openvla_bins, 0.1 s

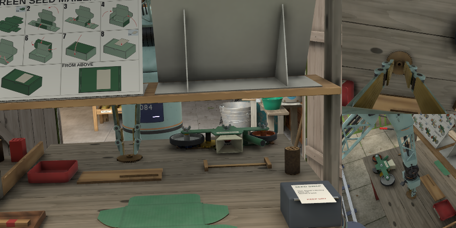R -148 117 1769, 5 99 10, 100 -5 -3, 34. Camera 1363, -5 -98 -21

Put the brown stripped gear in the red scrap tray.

128 131 129 128 128 128 49
